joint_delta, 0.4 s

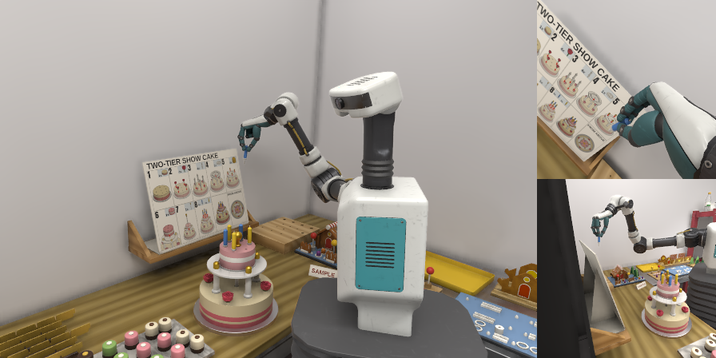R joints 59 68 98 59 -99 12, 469 -572 437, 22 -6 -97, 96 -18 23, 2, tips 15 37 124, 23 52 125, 6 57 125, -10 43 56, -22 42 51. Torso joints 305. Base. Camera 69 837 691, 21 -95 -25, -97 -23 4

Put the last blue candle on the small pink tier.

R507471582626464465498t500511496i499497499m499492496r500500500l500500500 B500500500
